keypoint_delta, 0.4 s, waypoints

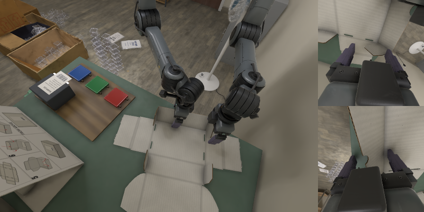R 127 599 315, -7 100 5, -15 4 -99, 94. L 254 531 222, 0 100 2, 14 -2 99, 91. Base. Camera 1457, 7 85 52, 100 -8 0

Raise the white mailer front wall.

R498512502500492512500504513 L496508470499502493501499502
